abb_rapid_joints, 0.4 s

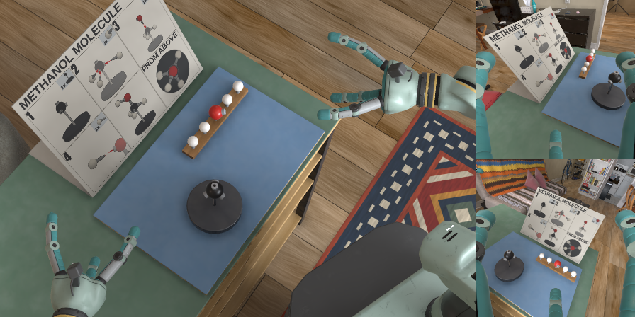R joints 52 53 -22 144 -138 74 -61, 457 -133 395, 70 68 -23, 62 -73 -27, 142, tips 0 -82 147, 71 41 147, -71 41 147. L joints 0 55 26 117 -99 67 -112, 477 362 277, 74 -63 -25, -50 -76 41, 142, tips 0 82 147, 71 -41 147, -71 -41 147. Torso joints 300. Base. Camera 35 392 1444, 34 -26 -91, -56 -83 3
T_ROB_R: MoveAbsJ [52.4,53.4,-22.3,144.1,-137.6,74.1,-60.5], vmax, fine, tool0;
T_ROB_R: g_MoveTo 142.1;
T_ROB_R: Set_thumb [0.0,-81.8,146.7];
T_ROB_R: Set_index [70.7,40.8,146.7];
T_ROB_R: Set_middle [-70.7,40.8,146.7];
T_ROB_L: MoveAbsJ [-0.4,55.1,26.2,116.9,-98.5,67.3,-112.3], vmax, fine, tool0;
T_ROB_L: g_MoveTo 142.1;
T_ROB_L: Set_thumb [0.0,82.0,146.6];
T_ROB_L: Set_index [71.1,-41.0,146.5];
T_ROB_L: Set_middle [-71.1,-41.0,146.5];
Set_torso [299.7];
Set_base [0.0,0.0,0.0];

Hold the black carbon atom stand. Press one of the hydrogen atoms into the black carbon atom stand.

T_ROB_R: MoveAbsJ [51.0,51.8,-21.9,140.1,-135.1,74.3,-58.3], vmax, fine, tool0;
T_ROB_R: g_MoveTo 127.8;
T_ROB_R: Set_thumb [0.0,-69.8,146.7];
T_ROB_R: Set_index [60.7,34.8,146.7];
T_ROB_R: Set_middle [-60.7,34.8,146.7];
T_ROB_L: MoveAbsJ [0.2,55.7,24.2,117.9,-99.8,67.1,-110.1], vmax, fine, tool0;
T_ROB_L: g_MoveTo 127.8;
T_ROB_L: Set_thumb [0.0,70.0,146.6];
T_ROB_L: Set_index [60.1,-35.0,146.5];
T_ROB_L: Set_middle [-60.1,-35.0,146.5];
Set_base [0.0,0.1,0.0];
